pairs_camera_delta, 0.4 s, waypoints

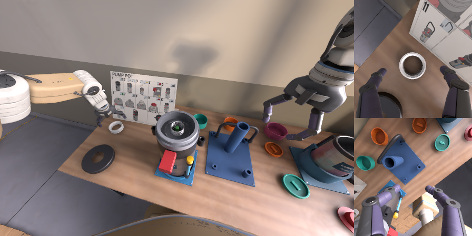R 291 25 339, 0 68 73, 49 64 -59, 54, tips 0 -36 146, 0 35 147. L -376 17 692, -15 47 87, 87 -35 34, 119, tips 0 68 146, 0 -68 147. Base. Camera 593, 0 -68 -73

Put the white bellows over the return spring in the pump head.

R: position x=+0 y=+0 z=+0 grip=+1 thumb thumb_x=+0 thumb_y=-1 thumb_z=+0 index index_x=+0 index_y=+1 index_z=+0 | L: position x=-4 y=+21 z=+27 rotation rx=+0.4 ry=-0.3 rz=-0.4 grip=-30 thumb thumb_x=+0 thumb_y=-14 thumb_z=-1 index index_x=+0 index_y=+18 index_z=-1 | base forward=+0 left=+0 turn_left=+0.0
